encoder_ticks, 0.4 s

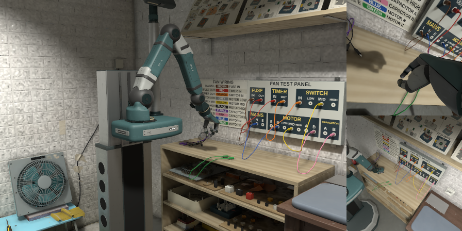R joints -82 23 136 -11 20, 94 433 114, -21 -2 -98, 40 91 -10, 0, tips 16 38 122, 17 57 123, 6 43 73. Torso joints 660. Base. Camera 1241 -838 457, -75 65 -14, 66 75 -1
1114,2305,3592,1925,2273,0,16,38,122,17,57,123,6,43,73,660,0,0,2048

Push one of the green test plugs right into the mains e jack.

1140,2356,3590,1827,2059,12,15,27,124,15,67,125,6,43,75,660,0,0,2048
